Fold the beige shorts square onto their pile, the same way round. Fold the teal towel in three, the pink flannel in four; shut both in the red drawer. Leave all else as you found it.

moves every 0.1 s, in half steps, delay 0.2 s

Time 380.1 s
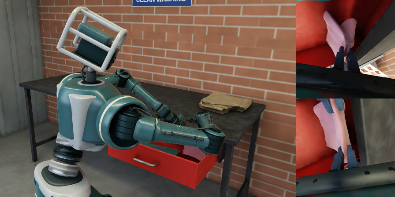C516 R580645568524582552546443568009e557593465 L562645579571570510546443568008e464570606

R505508507509500495500 L505508509507500495500
R504512504507500495500 L502512504506500497500
R500516500 L500516500
R497520494500500500500 L497520494500498500500
R490516485498500504500 L490516485496500502500e500506500
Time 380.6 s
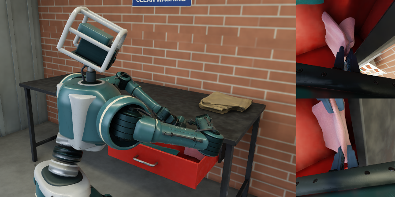C516 R582647570527578556544438565009e557596465 L563647581573567513544438565008e465574606

R485510476494500503500 L484510478494500503500e500494500
R485506474492500503500 L483506476493500505500e502494500
R486506478491500505500 L484506478493500505500
R488506481493500505500 L486506482493500505500
R488504481493500505500 L488504483493500505500
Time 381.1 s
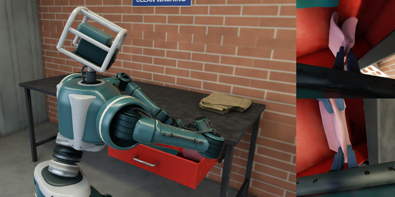C516 R579650566525581553545442568009e557597463 L561650577572569511546442568008e465575606

R488506479491500505500 L488504481491500505500
R488506481491500505500 L488506481491500505500
R488506483491500505500 L486506482493500505500
R488506483491500505500 L488506483493500505500
R488506483493500505500 L488506485491498505500
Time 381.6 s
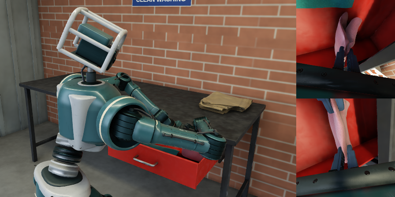C516 R575652560521586546549450572009e557596460 L557652571568573505549450572008e465575606

R490506485493500505500 L490506485493500505500
R495504489 L493504491496500504500
R498502496
hold
hold
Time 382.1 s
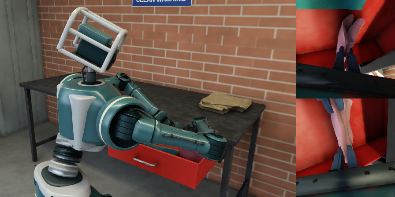C516 R573653556518589542550455574009e558596459 L554653568566576502550455574008e465575606

L500500500
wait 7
R497502494496500502500 L495502493498500502500
R491506487494500503500e502490498 L491506487494500503500
R490508483493500505500 L490508485491500505500
R488508483491500505500 L488510483491500507500
R486512480491500505500 L486512480491500507500
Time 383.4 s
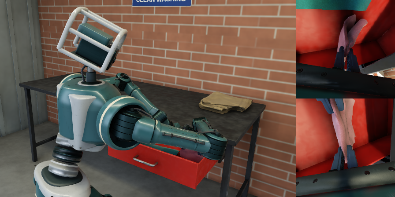C516 R571654555517590540551457575009e558595458 L553654566564576500551457575008e465575606

R486514478491500505500 L486512480491500505500e502498498
R486516478491500507500 L486514480491500507500
R486518478489500507500 L486518478491500507500
R486520478489500507500 L486522480491500507500
R488518481491500507500 L486520480489500507500
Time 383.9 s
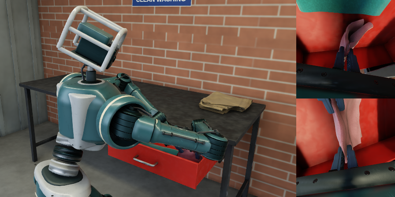C516 R568658549512594533553466578009e558595457 L550657561560580494553466578008e465575606

R488516483491500507500 L488516483489500507500
R490516483489500507500 L490516485491500507500
R490516485489500505500 L489516487491500507500
R491516487491500505500 L489514487491500507500
R491514487491500507500 L491512489491500505500
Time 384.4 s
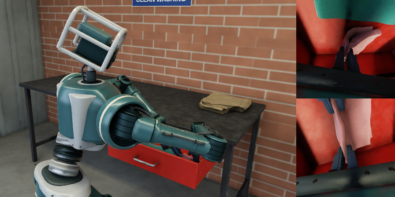C516 R564663544506597525554476580009e557596457 L547663556556582487554475580008e466578605

R493512489491500507500 L493512489491500505500
R493510491491500505500 L493512491491500505500
R493508491494500503500 L493510491493500505500
R497504494496500502500
L498502498
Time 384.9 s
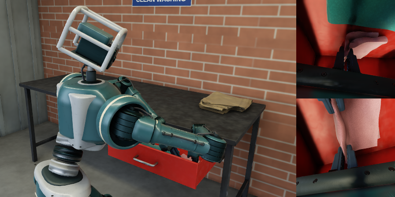C516 R562666541502598518555484582009e557597458 L545666553552583481555484582008e466580605

hold
hold
R500500500500500502513 L498498500498500502514
R500498498498500502525 L498498498498500502526
R498496496 L498496498498500502500
R496496498498500502520 L498494496498500502524
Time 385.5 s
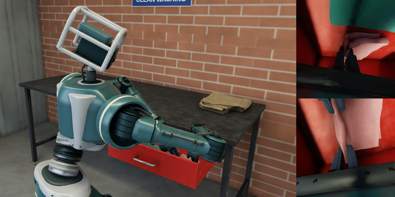C516 R562667541501598517555485582017e557597458 L544666553551584481556485582012e466580604

R496494498 L496494496498500502500
R498490498498500502513 L496492496498500502516
R498488496 L498486498
R498486498500500500507 L500484498500500500507e502484500
R498480498 L498480498e502478500
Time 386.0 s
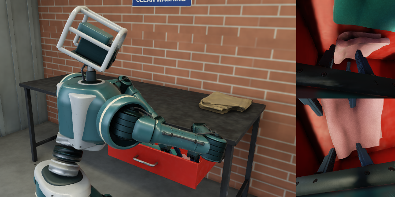C516 R561665540500599515556488582055e557597458 L543665552550584479556488582055e466579605

R498474498 L498474498e500478502
R500464500 L500466500
R500462502 L502462502
R504454502 L502454502502500498500
R504446504502500498503 L502444502502500498503
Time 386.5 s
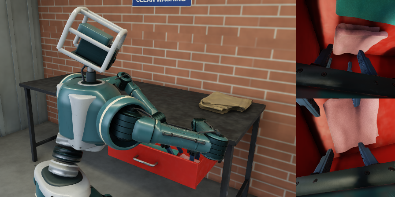C516 R561658539500599515555487582062e558594457 L543658551550584479555488582062e466573605

R503440506504500496500 L504440504502500498500
R505434507504500496500e506466499 L505436507504500496500e490454501
R505436509 L505438509
R505444509502500498500 L505444509504500498500
R505454509 L505454507
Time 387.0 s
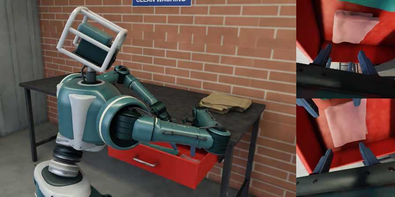C516 R562643541502598518555484582065e560587456 L544643553552584481555484582065e463563606

R505464507 L504464504
R504480504 L504480502
L502494502
hold
hold
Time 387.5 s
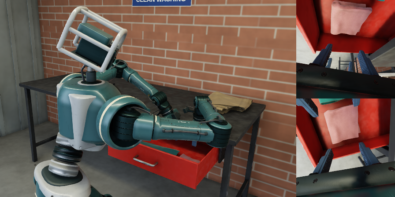C516 R563632542502598519555483582065e560583457 L545632554552584483555483582065e461557607

R487500489502500496494 L489496509
R476500479505500494487 L478490518502500502500
R471500473505502494500 L472486521
R469500470505502492491 L469484523502500502500e468482513
R465502470505500492500 L467484527502500504500e466480512
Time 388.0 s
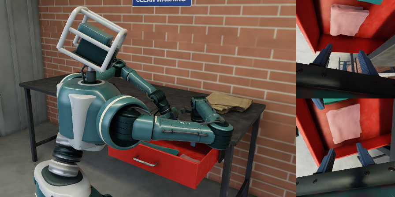C516 R560632540505598521555480581052e560583454 L542630557552584483555482582065e458556608

R461500470505500492491 L465482528502500504500
R459500469507502493500 L462482530502498504500
R455502469507502491491 L461482530504498504500
R451506466507500491500 L460480532504500504500
R447508466507500491491e497504475 L458480534504500504500
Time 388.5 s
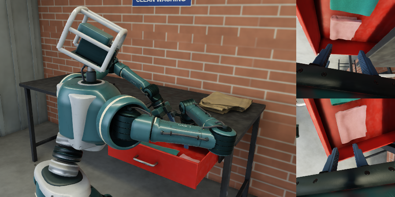C516 R549632531513595527554471579031e560583445 L532625565549586485555483582065e448552612

R445512470509502491500e496506483 L460478534502500504500
R445516474509502491491e497510492 L458478534502498504500
R452520483509500493500 L458480532504498504500
R459524491509500493491 L458482532504500504500
R464532500509500493500 L460480532504500504500
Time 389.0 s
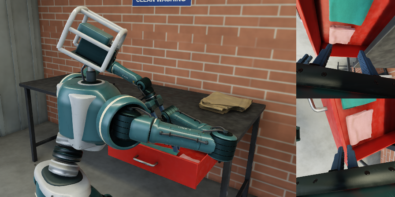C516 R535635523522591534551459576008e559585439 L521619574546588488555482582065e434550616

R467540506507500493500 L462480532502500504500
R471548509507500495500 L462482530502500504500e454496501
R477550510509500495500 L464482530504498504500
R485548508509500495500 L467482527504498504500
R493542507506500497500 L469486525502500504500
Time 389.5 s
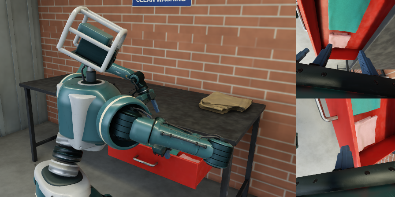C516 R526646524528587541549450572000e558594443 L510614583543590490555482581065e420550618

R504532515506500497500 L471486523502500504500
R512524519506500497500 L476488519
R509514513 L487494511
R504504504500500498500 L496498504
hold
